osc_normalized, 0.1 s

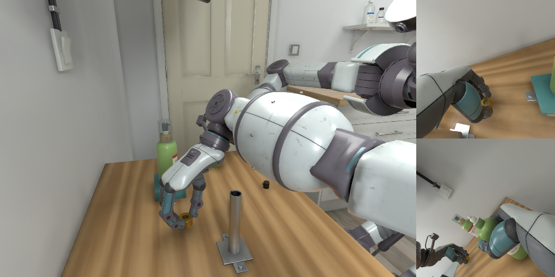R 682 -197 87, 34 94 -5, 94 -35 -4, 6, tips 22 44 151, 30 76 153, 6 66 152. L 799 87 40, 1 -1 -100, -86 -51 0, 23, tips 21 -33 153, 34 -75 155, 9 -77 154. Camera 818 545 390, -15 -93 -34, -99 16 -1

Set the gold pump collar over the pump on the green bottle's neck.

[0.000, 0.000, 0.000, 0.000, 0.000, 0.000, 1.00, 0.000, 0.000, 0.000, 0.000, 0.000, 0.000, 0.000, 0.000, 0.000, -0.050, -0.111, 0.088, -0.001, -0.005, 0.054, 0.87, 0.000, 0.000, 0.000, 0.000, 0.000, 0.000, 0.000, 0.000, 0.000]
